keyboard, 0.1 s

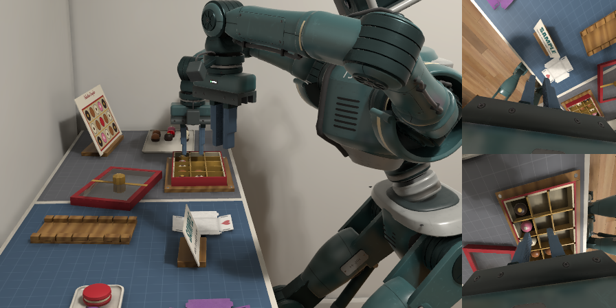R -92 408 1348, -1 100 1, 100 0 9, 32. L -9 262 929, 1 100 0, -72 1 70, 16. Base. Camera 467, 1 30 96, 100 -2 0

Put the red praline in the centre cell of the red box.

R> a6 r1 w23
